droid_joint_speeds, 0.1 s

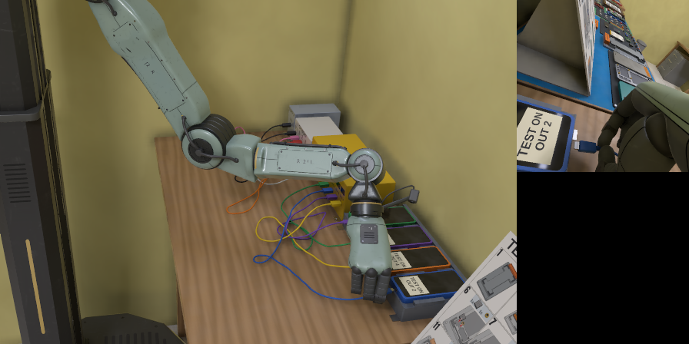R joints 29 29 69 -37 -85 79, 578 -416 35, 8 -5 -100, -30 -95 3, 0, tips 18 48 129, 26 62 131, 8 53 84, -13 49 74. Torso joints 671. Base. Camera 127 -1262 830, 20 85 -49, 98 -20 5

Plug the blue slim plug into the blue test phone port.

[-0.04, 0.06, -0.12, -0.05, -0.03, 0.09, 1.00, 0.000, 0.000, 0.000, 0.000, 0.000, 0.000, 0.000, 0.000, 0.000, 0.000, 0.000, 0.000, 0.000, 0.000, 0.000, 0.00]
